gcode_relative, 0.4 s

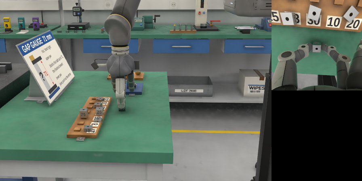R 549 164 882, -1 1 -100, 1 -100 -1, 21, tips 0 -23 176, 30 121 161, 0 21 178, -30 124 158. Base. Camera 441 1365 1298, 5 -95 -30, -100 -5 -1

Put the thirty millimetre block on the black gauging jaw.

G91 G1 X0.1 Y-0.8 Z9.4 A0.0 B0.0 C0.0 S3.1
M100 (thumb) 0.0 13.6 -5.9
M100 (index) 0.0 -12.8 10.0
M100 (middle) 0.0 -19.5 -9.9
M100 (ring) 0.0 -10.8 8.4
